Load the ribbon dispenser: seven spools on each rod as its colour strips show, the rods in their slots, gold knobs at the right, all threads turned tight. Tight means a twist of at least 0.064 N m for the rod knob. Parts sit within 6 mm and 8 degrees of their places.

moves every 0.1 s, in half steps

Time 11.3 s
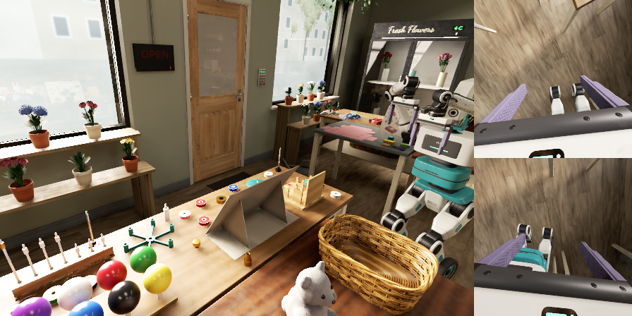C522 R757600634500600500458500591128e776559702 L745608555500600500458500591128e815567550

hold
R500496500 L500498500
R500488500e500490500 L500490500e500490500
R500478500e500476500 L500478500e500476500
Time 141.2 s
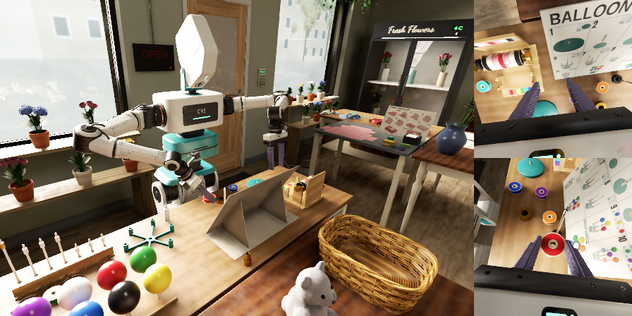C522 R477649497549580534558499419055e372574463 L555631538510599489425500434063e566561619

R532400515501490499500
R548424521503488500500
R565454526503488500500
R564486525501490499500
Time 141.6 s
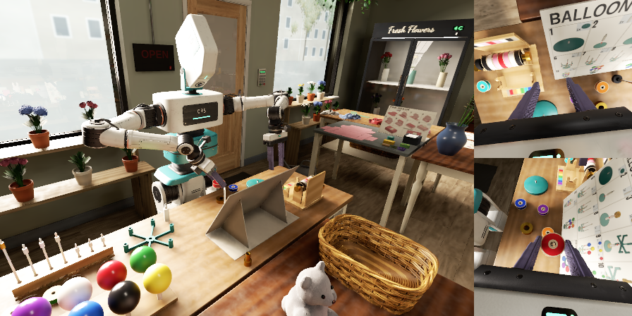C522 R488635502546580540565501424055e383569460 L555631538510599489425500434063e566561618

R549508520500494497500
R528510511
hold
hold
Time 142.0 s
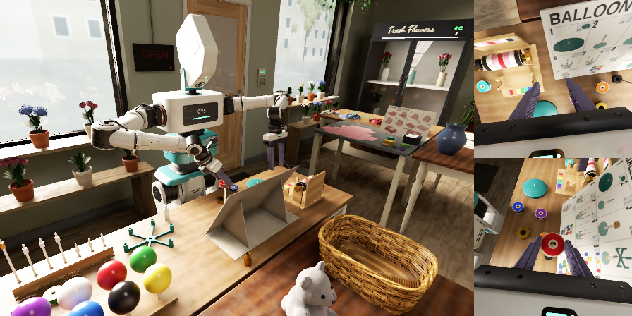C522 R494636504546579541566500425055e391569459 L555631538510599489425500434063e566561618

hold
R499516499
R497530497
R499542499e507512501
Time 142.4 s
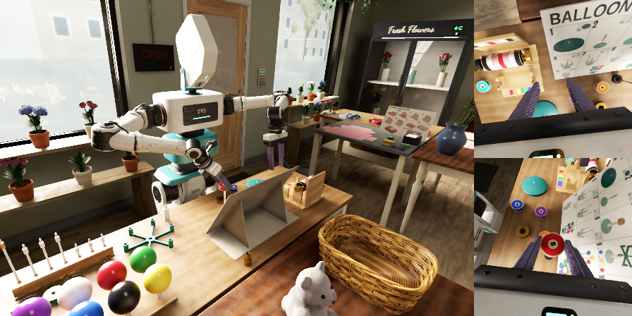C522 R493641504546579541566500425055e391571459 L555631538510599489425500434063e566561619

R499552499e508512500
R500574500e511528499
R500594500
R500602500
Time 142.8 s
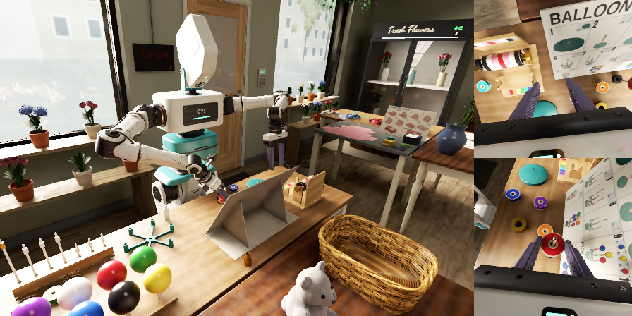C522 R493658504546579541567500425055e394577459 L555631538510599489425500434063e566561619

R499598499
R500578500
R500554500499500501513
R500526500
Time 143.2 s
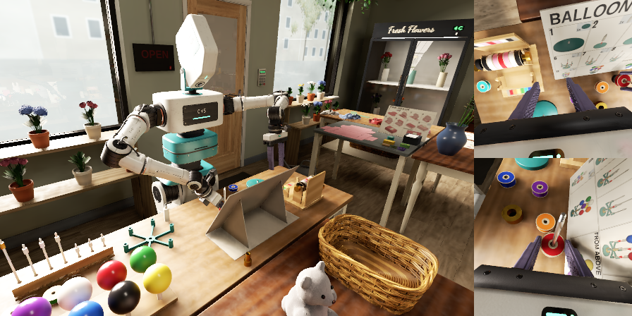C522 R493674504545579541567500426055e397586460 L555631538510599489425500434063e566561619

R500508497
hold
R500500500
hold
hold
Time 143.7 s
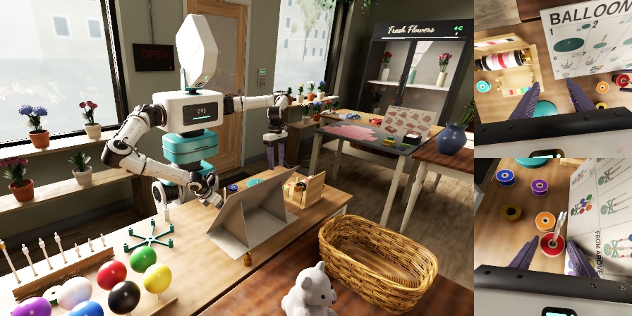C522 R493674504545580541567500425068e398586460 L555631538510599489425500434063e566561619

R485484490500492500500 L480516493500506500509
R466470475500480500500 L457532483497514500500
R442476457500466500500 L436544475497520500500
R422488444500454500504 L423552472499524499500
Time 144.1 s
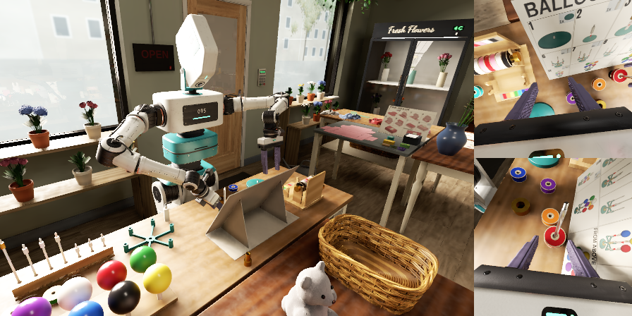C522 R486670499539580546577500436068e392585460 L546637535509599487419500441072e567563614

R411492437500448500500 L417558469499526499500
R411492434501448499500 L416558471496526499500
R411494434503448500500 L418558472496526499500
R410494433500448500500 L419558471497526500500e486526431
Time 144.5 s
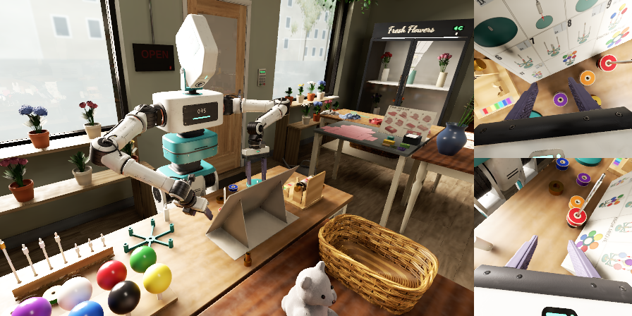C522 R466668484519579558595499470072e386585461 L528650529508598483409500458072e565569600

R410494433499446501500 L417558469497526500500
R408494432499446501500 L417556469496526499500
R408496429499446501500 L419556471494526500500
R408496426499448501500e521488495 L422554473497524500500
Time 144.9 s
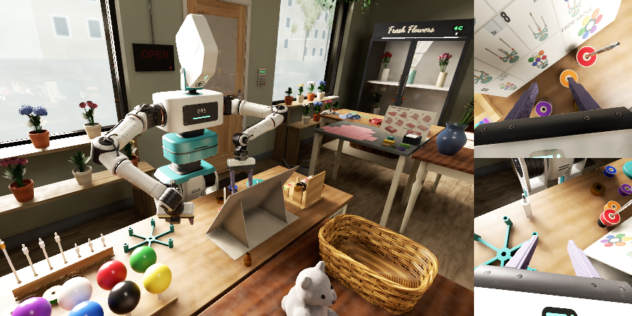C522 R446666470496579561600499509072e388584460 L510663522505598480403500476072e560576584

R409494427499448501500 L441546479497518500500
R411494426497446503500 L464534486497512500500
R409494424497446503500 L483518495
R409494424499446501500
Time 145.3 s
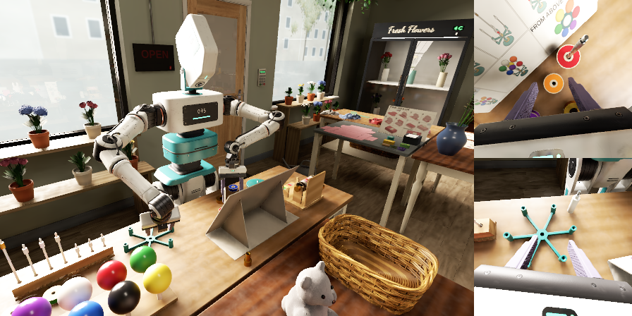C522 R427665454473579555589499546072e391582460 L501671519503598479401500486072e556582577

R409496422499446501500 L499500499
R410498420497446503500 L500500500500502500500
R410498420497446503500 L500500500
R412500419497446500500
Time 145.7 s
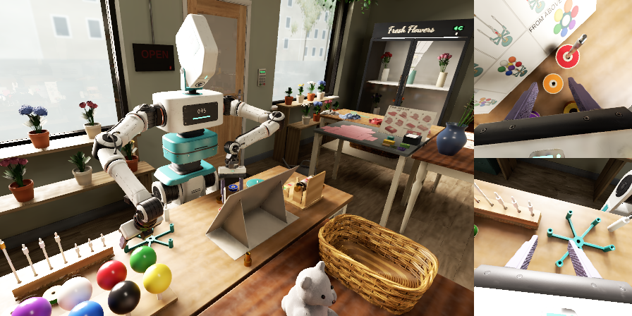C522 R407664437453579540563499577072e390580460 L501671519503598478401500487072e556582577

R412502419497446500500
R413504420499446501500
R415504418499446501500
R417506418497446500500
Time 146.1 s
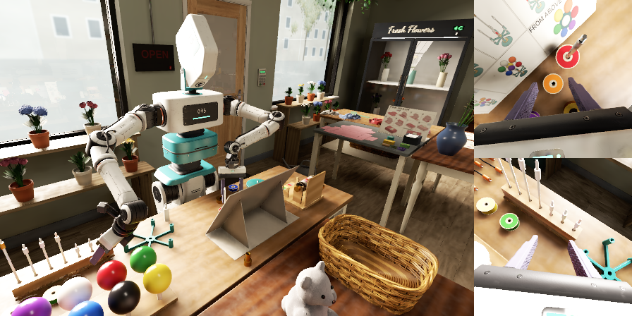C522 R388664420442579518528499596072e384579460 L501671519503598478401500487072e556582577

R416508420497448500500e462484506
R419508420497448500500e458486511 Le500494497
R420506418499446499500
R420506421500446500500
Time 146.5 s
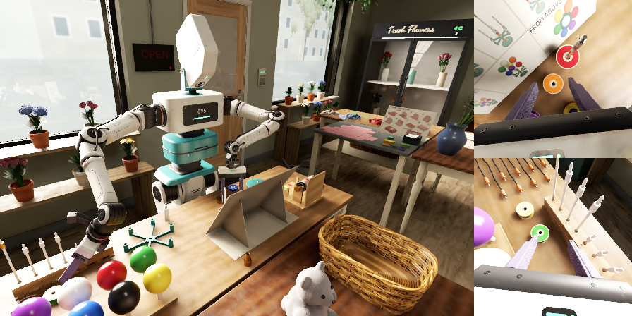C522 R370666403440580494489499599072e375577463 L501671519503598478401500487072e556581577

R420506421499448501500
R422506420497448500500
R423508421499448499500
R426508426499450499500
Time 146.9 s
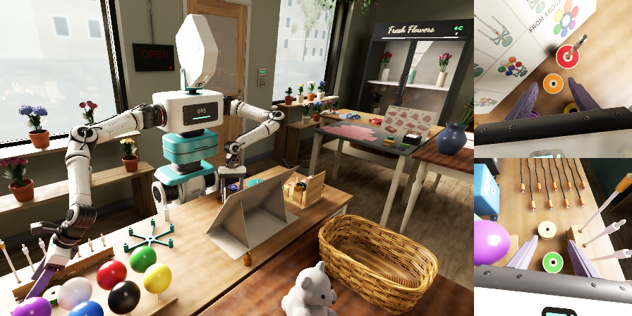C522 R352667386446580472452499588072e366577466 L501671519503598478401500487072e556581577

R444510442499460499500
R465512461499472499500
R485508478497486500500
hold
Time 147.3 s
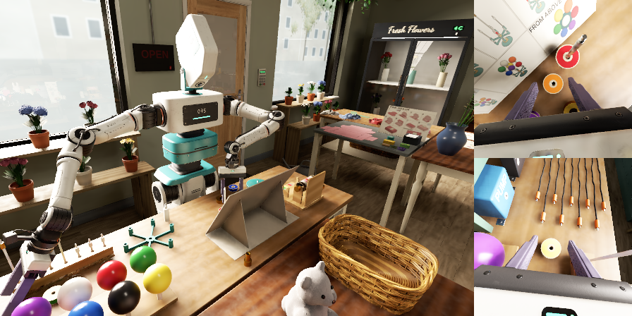C522 R343669377454580460434499575072e363579468 L501671519503598478401500487072e556581577

hold
R500500500500500500500
R500500500
hold
L500504500
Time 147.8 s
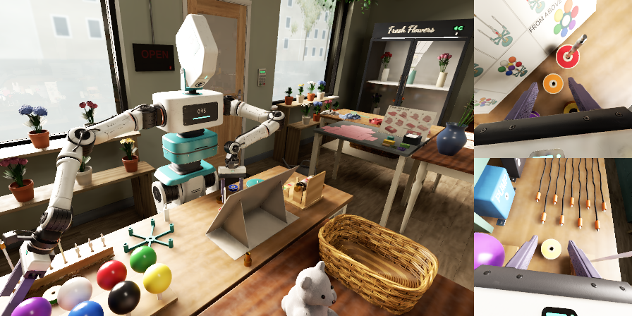C522 R343669376454579460434499575072e363579468 L501671519503598478401500487072e556581577

L501522501500498500500
L503542503
L501548501
L500542500500500500475
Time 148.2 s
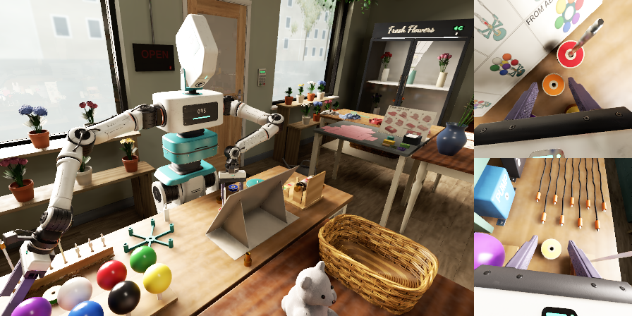C522 R343669377454579460434499575072e363579468 L501678519503598479401500486072e555586577

L500526500
L500512500
hold
hold
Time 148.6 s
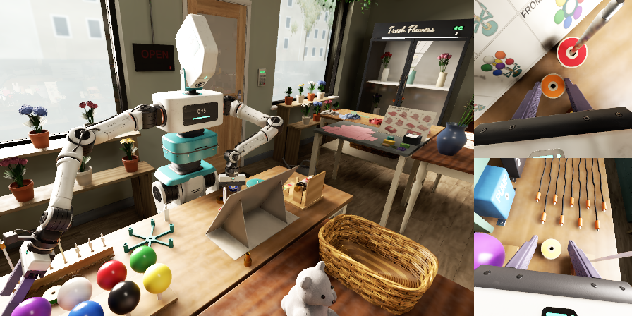C522 R343669377454579460434500575072e363579468 L501682519503598479401500486055e554588577

hold
hold
L503478503
L507452504e515466510
L519430512500496500500e522448520
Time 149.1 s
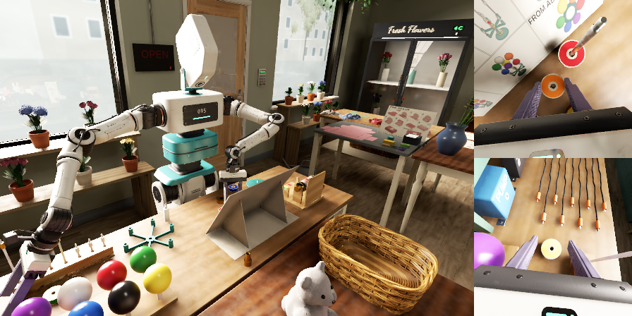C522 R343669376454579460434499575072e363579468 L502675520503598478401500486055e556585578

L530418521500494500500
L535412521500492500500
L538410515500492500500
L534410507501494499500
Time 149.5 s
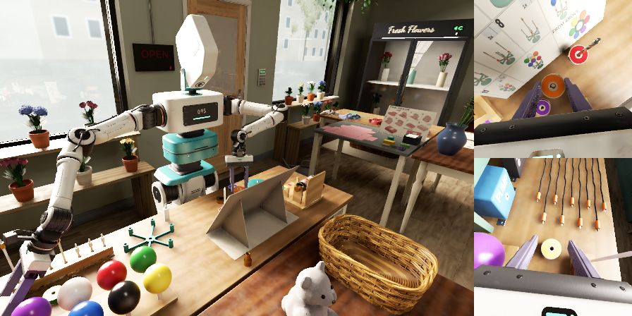C522 R343669376454579460434499575072e363579468 L510655524504597478402500480055e561573587

L530410497501494499500e508442524
L516414479501492501500e497446503
L494424462501490501500
L462454447500490500500
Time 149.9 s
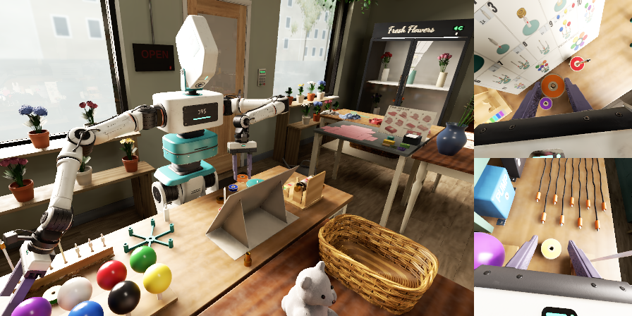C522 R343669377454579460434499575072e363579468 L511638518505598479403499474055e561562587

L437482438499492499500
L429500439500492500500
L430506440500494500500
L443506452497496500500e454498440
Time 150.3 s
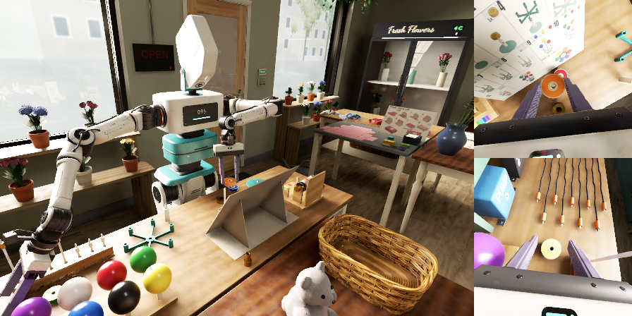C522 R343669376454579460434499575072e363579468 L496638505507598480405500469055e550562568

L461504468497496500500
L482502484
hold
hold
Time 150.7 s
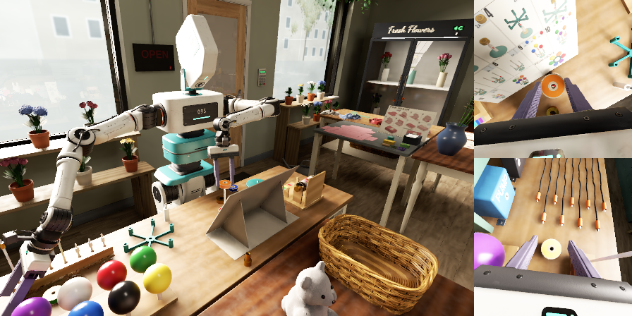C522 R343669376454579460434499575072e363579468 L492638502507598479405500467055e545562563

hold
R501522501 L499512501
R503544503500500497500 L499526501
R503550503 L499538501
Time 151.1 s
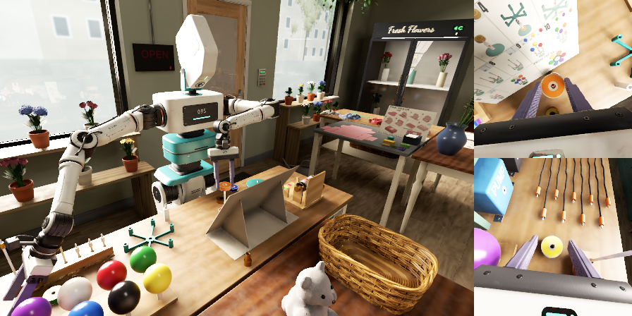C522 R344676377455580460434500575072e365581467 L492642502507598479405500468055e545563563

R501542501500498500476 L500548500
R501528501 L500566500
R500512500500500500500 L500582500
L500586500e491546492
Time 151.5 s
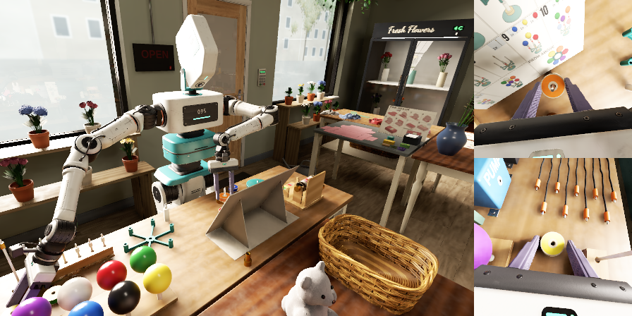C522 R344681377455580460433500575056e368585466 L492657502507598479405500467055e545571562

R500500500 L499582501e494538495
Re501496499 L500564500
L500542500500500500513
R500500497500500500492 L500518497
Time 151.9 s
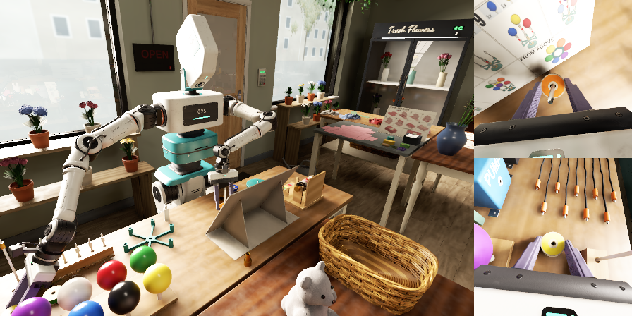C522 R344681377455580460434500575055e369584466 L492670502507598479405500467055e543578560

L499508501
hold
hold
hold
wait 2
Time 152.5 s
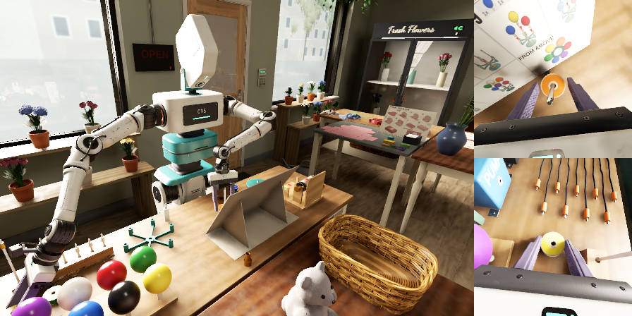C522 R344681377455580460433500575055e369585466 L492670503507598479405500468068e543579560

R507472504500498500500 L505474491500498500500
R519444509500496500500 L513448479500496500504
R541430520500492500500 L529432464499492501500
R564428527500486500500 L547428456500488500500
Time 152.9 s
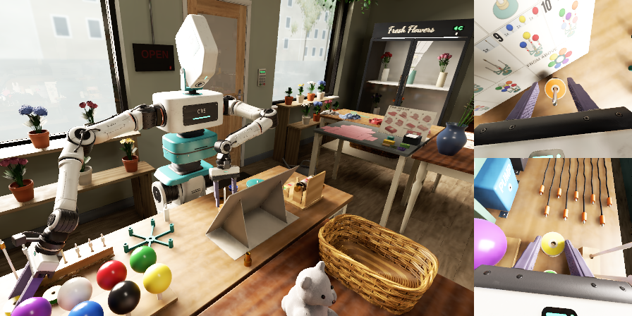C522 R349671379456580458431500572055e361577469 L495660498508597479407500464068e544574561

R574426531500484500500 L567438482500486500500
R576426532500482500500 L580452518500484500500
R577424534500482500500 L588466546500486500500e552474565
R578426532501484501500 L588476560500488500500e553474576
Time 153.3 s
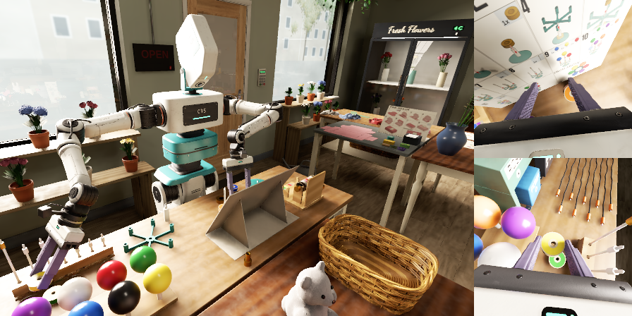C522 R365654386463579452422501562055e351572476 L512649500510598480411500455072e552568570

R578428532501484501500 L587480564500488500500
R580430534501482501500 L586480566500486500500
R583430534500482500500 L586478566501486499500
R584438535501482499500 L586480566501488499500
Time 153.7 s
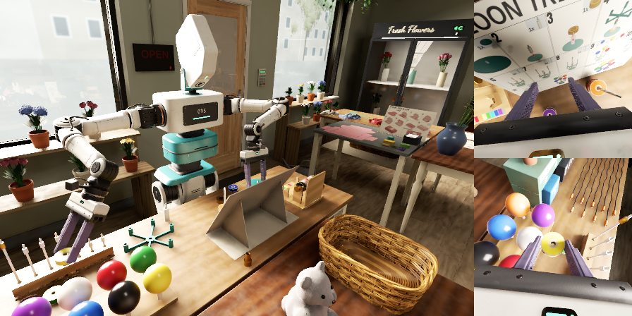C522 R383638393469579447414500551055e348571478 L531644514512597481416499446072e562565590

R590460540503484500500 L587480564501488499500e524490591
R598480547501484501500 L587480564503486500500e516488587
R601490552500482500500 L586480566503486500500e511492587
R599492554500482500500 L586480566500488500500e504494586
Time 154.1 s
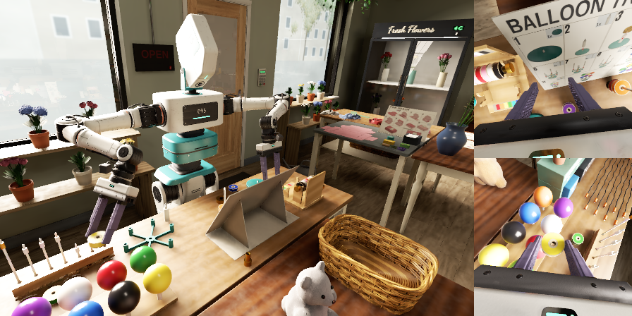C522 R404632403476579444408500540055e353569474 L550640528513598482422500438072e567563610

R598490552501484499500 L584480565500488500500
R599488551501484499500e551482470 L586478563501486499500
R601490552501482501500e558480468 L587478564501486499500
R601490552500482500500e565480469 L589480566501488499500
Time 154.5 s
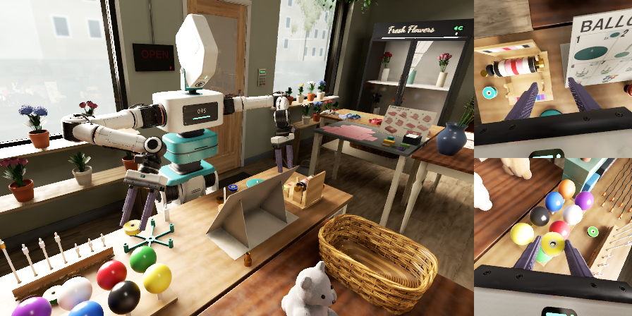C522 R426630415483579442404500527055e364566467 L569635543515597483428499431072e566563628

R598492555501484499500 L587488567500488500500
R595492558501482499500 L585494567500486500500
R587500567500482500500 L581506572501486499500
R581506575500482500500 L576520574501486499500
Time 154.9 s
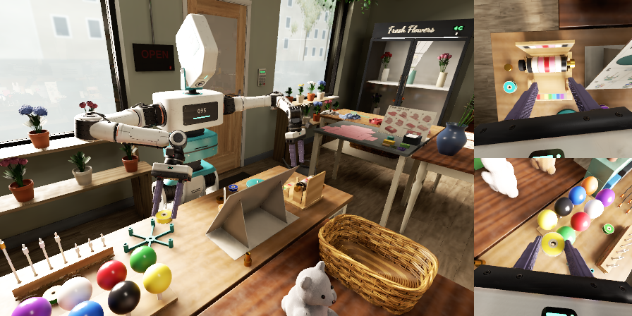C522 R447628428491579440401500515055e378563462 L588634558516597485435499424072e563565642

R575508581500482500500e569490486 L571538574501486499500
R574510585501482499500 L565550571501486499500
R571510585501482499500 L555562570500486500500
R570510587501484501500 L549570568500486500500
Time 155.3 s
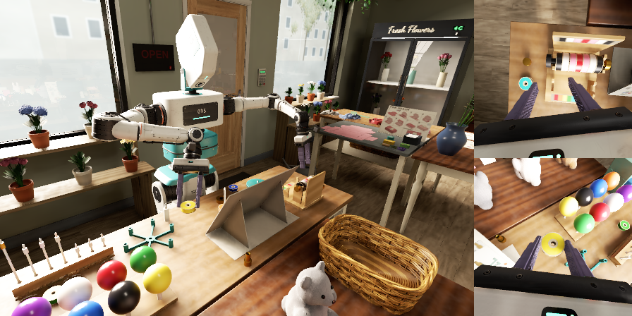C522 R463630446500579439400500501055e395562459 L602644574518598487443499418072e559570650

R569512588501484501500 L545574567501486499500
R567512590500484500500 L546574565501486499500
R562510593501482499500 L546572565500488500500
R557510596501482499500e592498523 L542570564499488499500
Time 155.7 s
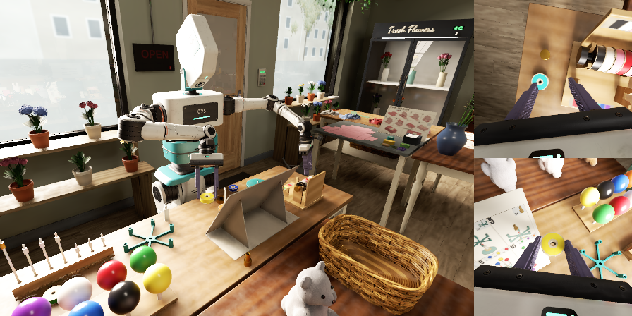C522 R478633466507579440401500489055e416563461 L612661588518598489452500412072e558573653

R552510598500484500500e597478533 L531558549500490497500
R547510601500484500500e596478540 L522544533501494499500
R541510604503482500500e589470550 L512522513
R534512600503482500500e581480551 L503506503e501496499
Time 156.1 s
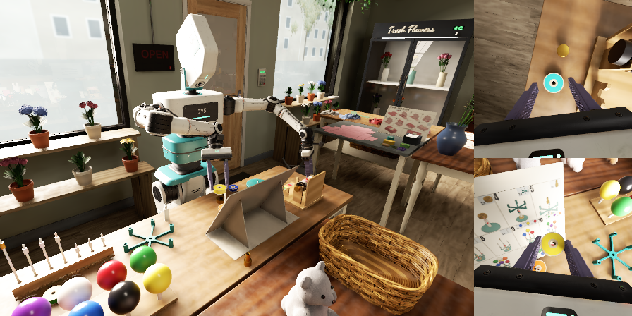C522 R488635488515579441403500476055e437558470 L618671596519598490456500410072e558575653

R524508581501484501500e560496540
R518506558500488500500e543492533
R509506532501494499500e522490520
hold
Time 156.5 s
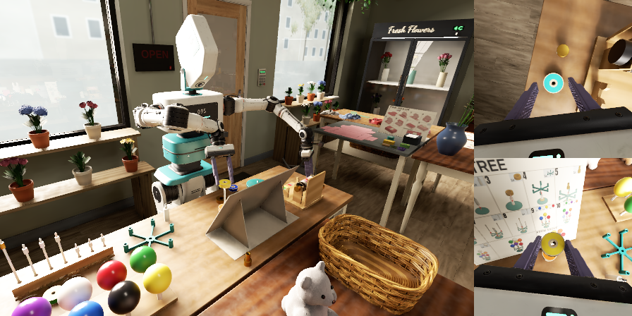C522 R492636502520579442405500468055e448557477 L617671596520598490456500410072e558574653

hold
hold
R500514497
R500530497
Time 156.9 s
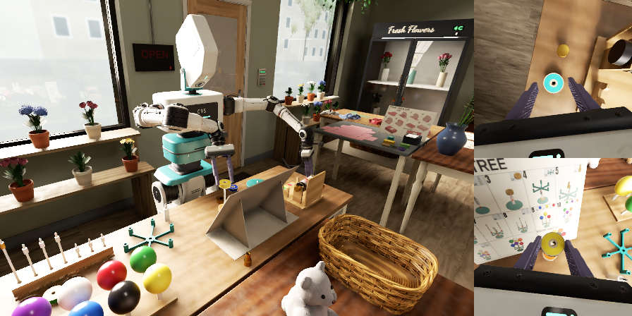C522 R492638502520580443405500468055e448557477 L617671596520598490456500410072e558574653

R499546499
R500562500
R500582500
R500594500
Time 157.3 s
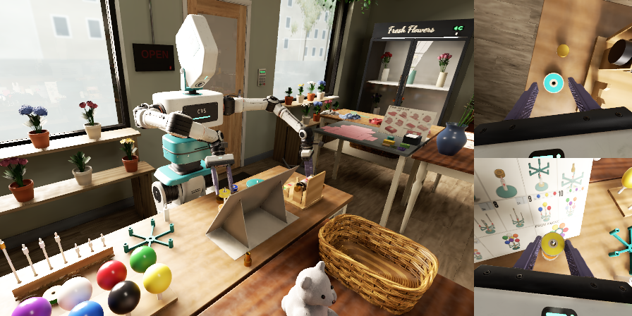C522 R492651501520580443405500468055e451565478 L617671596520598490456500410072e558574653

R500580500
R500556500500500500513
R500528500
hold
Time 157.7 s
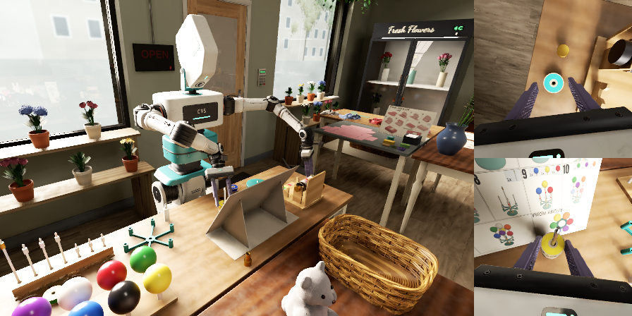C522 R492664501519579442405500468055e453574480 L617671596520598490456500410072e558574653

R500500500
hold
hold
R500500500
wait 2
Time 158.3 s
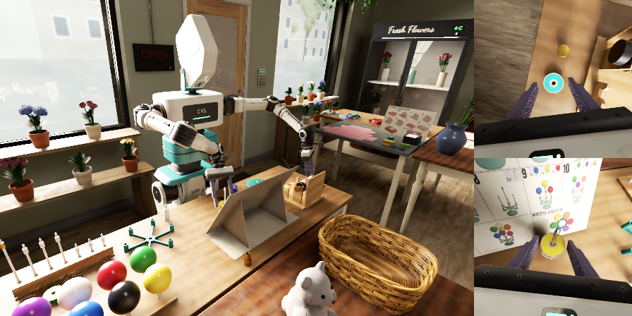C522 R492664501520579442405500468068e453574480 L617671596520598490456500410072e558574653

R501474496503502500500
R504444490503506500504
R503422476504516498500
R498418460505524497500
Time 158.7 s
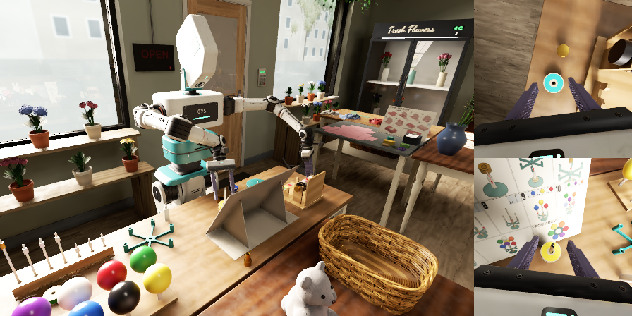C522 R493651498516581443403502476071e450567477 L617671596520598490456500410072e558574653

R474440439508530497500
R447472424508532497500
R433494419507530495500
R429506418507528495500
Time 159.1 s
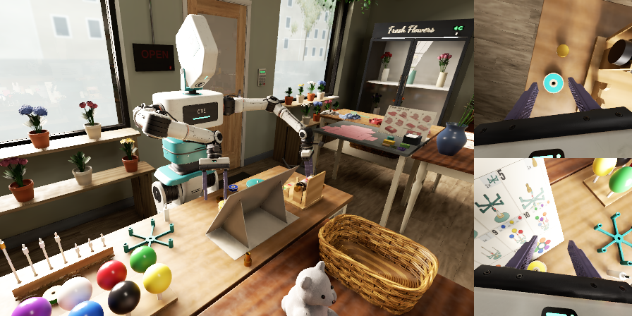C522 R481646481506584446400506499072e433561467 L617671596520598490456500410072e558574653

R427508419508528497500
R426508421507528498500
R426506421505526497500
R425506422505522497500
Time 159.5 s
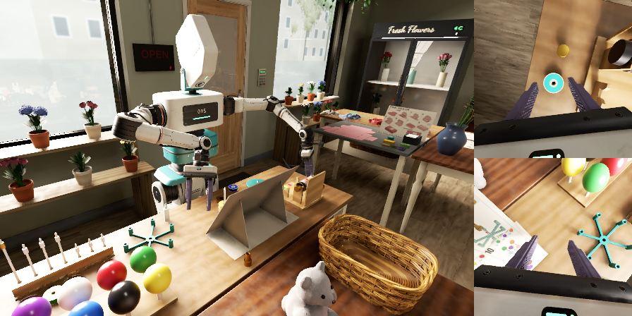C522 R465647464498587451402509519072e410562460 L617671596520598490456500410072e558574653

R421506427506522500500
R418506430506522500500
R413506436505522497500
R410504441505522497500
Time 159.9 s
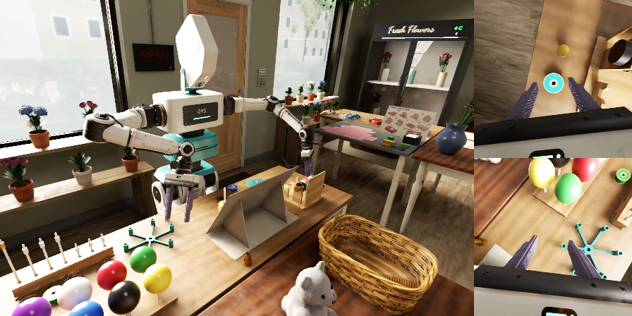C522 R446649449492590456407509535072e386564460 L617671596520598490456500410072e558574653

R408504444504522498500e404508524
R405506447504522498500e405508531
R405506450505524497500e409514536
R405506450505526497500e420518539
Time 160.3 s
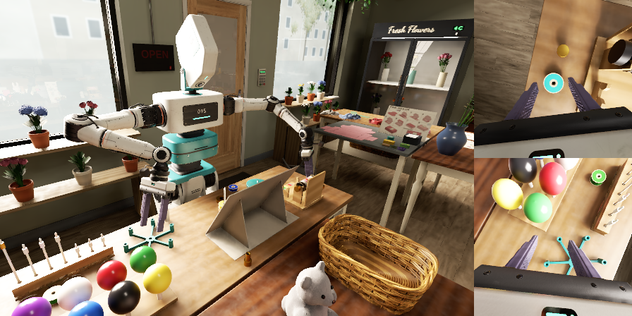C522 R425650438487592462415509552072e364566467 L617671596520598490456500410072e558574653

R405506450507526498500e430516539
R405508450507526498500
R406510449507526498500
R408514447507526498500
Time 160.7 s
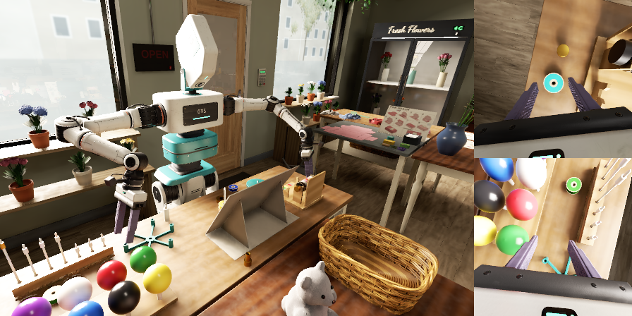C522 R404652427483594471427507568072e351570476 L617671596520598490456500410072e558574653

R413522444505526497500
R419530441505526497500
R421534438507526498500
R421534438507526498500
